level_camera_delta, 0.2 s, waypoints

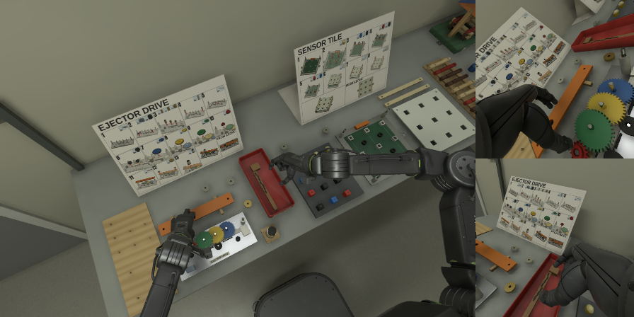R 123 806 306, -42 87 -27, -53 1 85, 31, tips 13 10 105, 12 70 105, 5 37 62, -8 34 55, -18 33 50. L -145 866 150, 0 100 0, 7 0 -100, 62, tips 12 -2 104, 20 -76 105, 6 -76 105, -8 -34 55, -18 -33 50. Base. Camera 940, 0 91 41, 100 0 0

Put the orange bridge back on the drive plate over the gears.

R434515485501507501501t500500500i500500500m500500499r500500500l500500500 L475503520500475501499i500501500m500499500r500500500l500500500 B500500500
